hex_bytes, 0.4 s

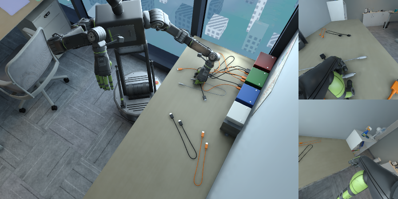R -273 1001 624, 0 100 0, 10 0 -99, 96, tips 15 -12 123, 21 106 124, 4 106 125, -13 107 122, -28 104 102. L 200 1527 902, -49 86 12, 23 -1 97, 17, tips 17 -24 107, 17 -70 108, 6 -44 74, -10 -41 65, -22 -39 59. Base. Camera 1526, -7 89 44, 100 8 0

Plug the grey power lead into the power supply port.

8008008008008008000008008008008008008008008008008008008008008008007F380D828800800800D1A80080080080080080080080080080080D80F800800800800800800
